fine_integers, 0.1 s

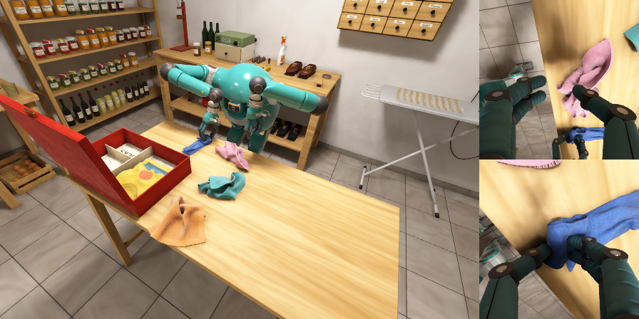R 455 8 23, 24 -10 -97, 89 -37 26, 22, tips 0 -20 145, 12 19 147, -12 20 147. L 443 273 140, -1 -1 -100, 99 -17 -1, 35, tips 0 27 145, 12 -25 147, -12 -26 147. Base. Camera 1271 660 714, -68 -37 -63, -51 86 5
45473,793,2335,24257,16179,2171,2180,0,-1972,14524,1152,1875,14674,-1151,1961,14651,44302,27274,13956,24021,20240,-143,3479,0,2662,14521,1151,-2504,14689,-1151,-2551,14670,0,0,0

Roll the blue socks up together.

45690,718,2263,24001,16003,2463,1331,0,-1576,14524,1152,1401,14651,-1151,1463,14652,44317,27280,13949,24021,20239,-145,3457,0,2694,14522,1152,-2478,14686,-1152,-2561,14665,20,-2,0
